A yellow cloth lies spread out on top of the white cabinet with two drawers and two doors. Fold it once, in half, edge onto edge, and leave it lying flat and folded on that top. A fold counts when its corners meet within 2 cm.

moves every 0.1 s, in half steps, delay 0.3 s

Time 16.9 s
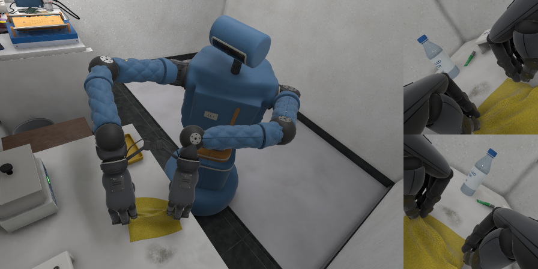C544 R470651317512599489528486405000t515541623i524552625m506551625r487551621e429603418 L498651321493599485500515599000t517462623i524449625m506452623r487452621e578609378

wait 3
R504496504501500501500
R504498504503500500500t501499500i500502500m500502500r500503501
R504498504506500500500t501491500i501510501m500509500r499509501
R506500506506500500500t501483501i502517501m500512501r499516501
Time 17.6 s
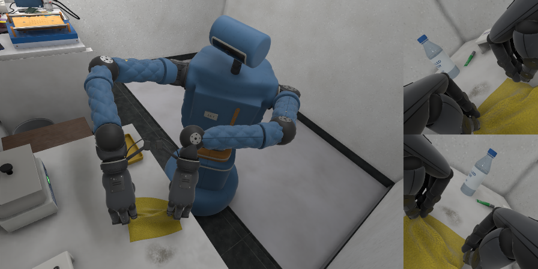C544 R470651317511599489528487405000t515541623i524552625m506551625r487551621e429603418 L498651321493599485500515599000t517462623i524449625m506452623r487452621e578609378

R507500504504498501500t500484501i502516501m500515500r499512500
R506502506507498502500i501509499r499509499
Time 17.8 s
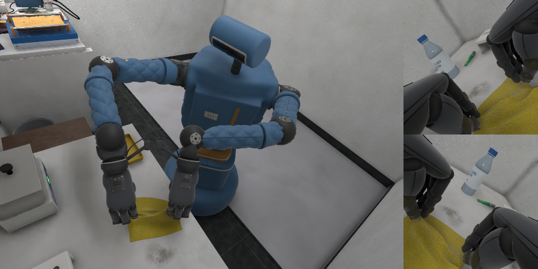C544 R470651318511599492527489405000t516539623i524555625m506554625r487555621e430603417 L498651321493599485500515599000t517462623i524449625m506452623r487452621e578609378

R506502506507500502500t500496500m500506499r500505499
R506504506506500503500t501499500
